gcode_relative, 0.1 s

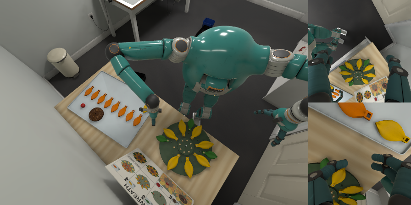R 354 -309 844, 0 0 -100, -98 -19 0, 50, tips 0 -34 131, 12 33 132, -12 33 132. L 359 223 1058, 0 1 -100, 93 36 0, 126, tips 0 75 145, 12 -74 147, -12 -74 147. Base. Camera 640 -198 1711, -40 -14 -90, -24 97 -5

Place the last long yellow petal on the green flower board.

T1 G91 G1 X-7.2 Y-7.6 Z-1.3 A0.0 B0.0 C-12.0 S49.9
